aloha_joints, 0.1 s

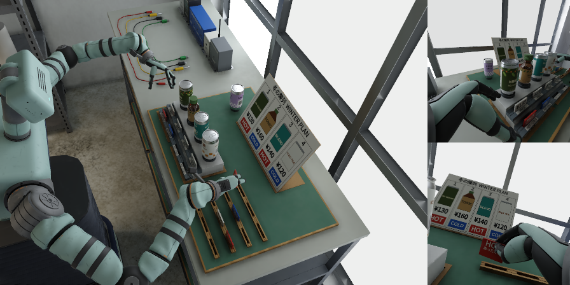R joints 55 60 -30 101 48 -53 89, 689 -219 81, 42 47 -78, 91 -25 34, 0, tips 16 52 96, 18 63 107, 3 60 106. L joints 47 73 -16 93 131 -70 36, 579 272 115, -18 -68 -71, -97 26 0, 74, tips 13 5 105, 18 -80 107, 4 -84 106. Torso joints 131. Base. Camera 357 -796 1089, 25 58 -78, 93 -35 4
[0.828, 1.276, -0.283, 1.617, 2.288, -1.217, 0.626, 0.92, 0.013, 0.005, 0.105, 0.018, -0.080, 0.107, 0.004, -0.084, 0.106, 0.963, 1.039, -0.531, 1.767, 0.838, -0.926, 1.549, 0.00, 0.016, 0.052, 0.096, 0.018, 0.063, 0.107, 0.003, 0.060, 0.106, 0.131, 0.000, 0.000, 0.000]

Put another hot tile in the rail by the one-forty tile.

[0.829, 1.276, -0.283, 1.617, 2.288, -1.218, 0.626, 0.93, 0.013, 0.005, 0.105, 0.018, -0.084, 0.106, 0.004, -0.084, 0.106, 0.951, 1.026, -0.510, 1.948, 0.806, -1.125, 1.699, 0.00, 0.017, 0.057, 0.093, 0.018, 0.059, 0.107, 0.003, 0.056, 0.105, 0.131, 0.000, 0.000, 0.000]
